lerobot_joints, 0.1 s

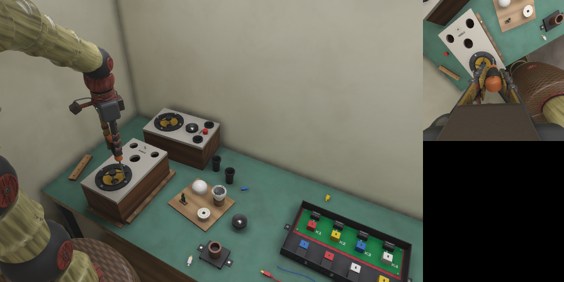R joints -29 -7 20 116 0 52 52, 388 202 303, -2 -1 -100, -39 -92 1, 31. Torso joints 269. Base. Camera -30 -477 954, 61 45 -65, 59 -81 0
{"j1.pos": -29.1, "j2.pos": -6.8, "j3.pos": 20.1, "j4.pos": 115.9, "j5.pos": 0.3, "j6.pos": 51.8, "j7.pos": 51.6, "grip.pos": 23, "t1.pos": 269.0, "forward.pos": 0.0, "left.pos": 0.0, "turn_left.pos": 0.0}

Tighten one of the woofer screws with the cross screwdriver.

{"j1.pos": -29.5, "j2.pos": -6.9, "j3.pos": 20.3, "j4.pos": 115.8, "j5.pos": -0.5, "j6.pos": 51.8, "j7.pos": 22.5, "grip.pos": 1, "t1.pos": 269.1, "forward.pos": 0.0, "left.pos": 0.0, "turn_left.pos": 0.0}
